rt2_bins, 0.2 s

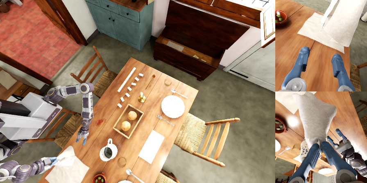R 368 -115 1091, 10 22 -97, -92 40 0, 1. L 377 9 926, 13 -89 -44, -99 -16 3, 44. Base. Camera 776 336 1927, -21 27 -94, 85 52 -5

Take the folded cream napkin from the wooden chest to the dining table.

0 128 128 128 128 128 126 255 129 128 128 127 126 125 98 128 128 128
